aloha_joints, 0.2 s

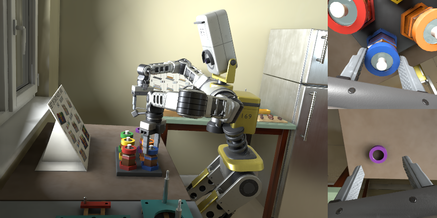R joints 127 63 -123 111 -75 85 109, 400 -300 152, 0 0 -100, 92 40 0, 69. L joints 110 56 -111 131 -84 80 -145, 330 191 102, 0 0 -100, -61 -79 0, 56. Torso joints 299. Base. Camera 344 1345 544, -4 -97 -23, -99 2 10
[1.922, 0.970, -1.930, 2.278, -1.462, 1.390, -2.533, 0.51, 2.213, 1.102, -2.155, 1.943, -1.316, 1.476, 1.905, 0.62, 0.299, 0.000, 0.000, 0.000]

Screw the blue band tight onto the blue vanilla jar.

[1.920, 0.972, -1.932, 2.279, -1.463, 1.391, -2.552, 0.40, 2.205, 1.105, -2.153, 1.944, -1.322, 1.473, 1.857, 0.62, 0.299, 0.000, 0.000, 0.000]
